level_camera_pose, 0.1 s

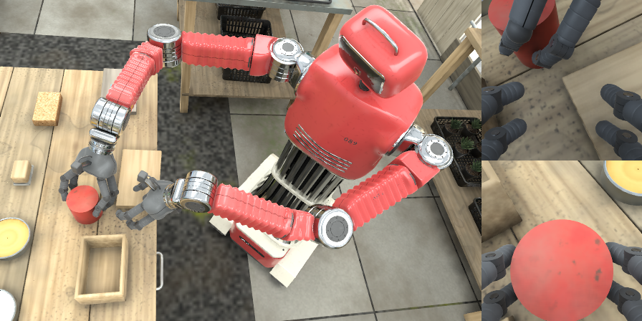R -240 877 381, -25 78 -57, -91 0 41, 71, tips 18 -45 147, 18 42 147, -18 42 147, -18 -43 147. L -120 872 378, -65 74 14, 36 13 92, 65, tips 18 41 147, 18 -40 146, -18 -40 146, -18 40 146. Camera 1735, 15 84 52, 98 -18 0
R440719345475578443409500541071t500500500i500500500m500500500r500500500 L470718345435574514536513592065t500500500i500500500m500500500r500500500

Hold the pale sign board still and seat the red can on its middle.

R440719345474578443409500541063t500504500i500495500m500495500r500505500 L470718344435574514536513592065
